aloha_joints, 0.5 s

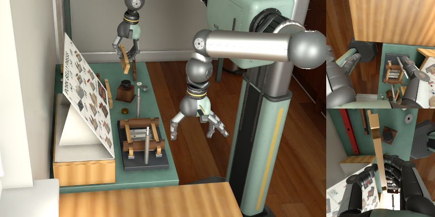R joints 127 50 -121 134 -75 7 6, 427 -246 235, 14 -4 -99, -95 28 -15, 9, tips 0 -13 144, 23 12 146, 0 13 147, -23 15 146. L joints 131 60 -129 128 -76 14 -42, 413 308 223, 0 0 -100, 96 -27 0, 96, tips 0 58 145, 23 -102 129, 0 -56 147, -23 -102 129. Torso joints 763. Base. Camera 1033 1304 1078, -38 -74 -55, -91 42 6
[2.281, 1.039, -2.249, 2.241, -1.329, 0.237, -0.728, 0.76, 0.000, 0.058, 0.145, 0.023, -0.102, 0.129, 0.000, -0.056, 0.147, -0.023, -0.102, 0.129, 2.212, 0.879, -2.104, 2.345, -1.302, 0.121, 0.111, 0.07, 0.000, -0.013, 0.144, 0.023, 0.012, 0.146, 0.000, 0.013, 0.147, -0.023, 0.015, 0.146, 0.763, 0.000, 0.000, 0.000]

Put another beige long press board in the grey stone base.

[2.281, 1.041, -2.250, 2.243, -1.329, 0.236, -0.728, 0.77, 0.000, 0.059, 0.146, 0.023, -0.103, 0.129, 0.000, -0.056, 0.147, -0.023, -0.103, 0.129, 2.161, 0.514, -1.995, 2.066, -1.238, 0.385, 0.233, 0.00, 0.000, 0.000, 0.138, 0.023, 0.005, 0.143, 0.000, 0.003, 0.143, -0.023, 0.011, 0.144, 0.764, 0.000, 0.000, 0.000]
